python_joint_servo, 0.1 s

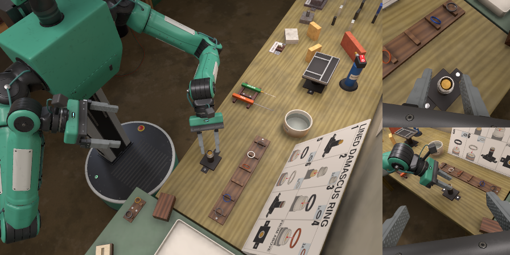R joints 50 41 -11 141 -104 92 23, 462 -164 333, 58 62 -52, 74 -68 1, 110. L joints 50 28 -52 107 -130 71 9, 633 23 85, 45 -51 -73, -77 -63 -3, 40. Torso joints 626. Camera 938 -356 939, -40 40 -82, 81 58 -11
right.servo_j([0.865, 0.724, -0.196, 2.465, -1.817, 1.598, 0.400])
right.gripper.move(0.110)
left.servo_j([0.872, 0.485, -0.906, 1.874, -2.265, 1.241, 0.165])
left.gripper.move(0.040)
torso.move(0.626)

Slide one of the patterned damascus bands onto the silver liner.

left.servo_j([0.969, 0.495, -0.920, 1.762, -2.115, 1.312, -0.014])
